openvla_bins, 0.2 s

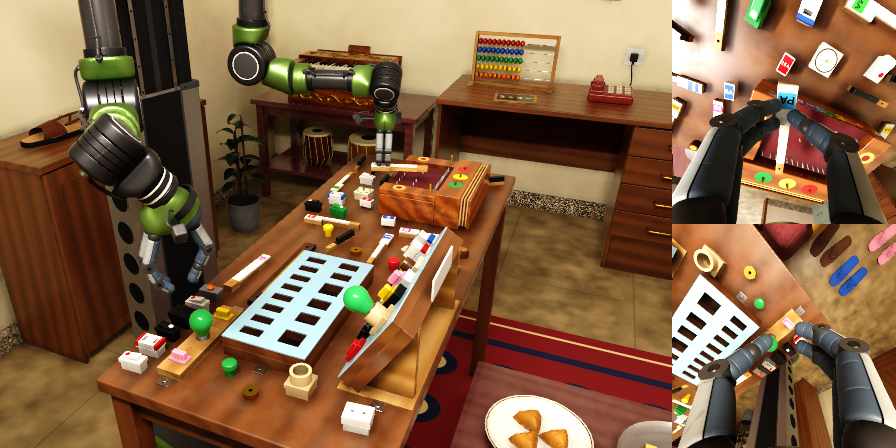R -246 84 920, 0 89 45, -87 22 -43, 24, tips 0 -21 145, 12 20 147, -12 20 147. L 129 -175 1583, 0 90 44, 10 -44 89, 6, tips 0 12 145, 12 -11 147, -12 -11 147. Base. Camera 1511, 0 -89 -45

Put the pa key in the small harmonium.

128 128 128 128 128 128 49 128 128 128 128 128 128 128 128 128 154 118 146 127 155 141 0 128 128 128 128 128 128 128 128 128 128 128 128
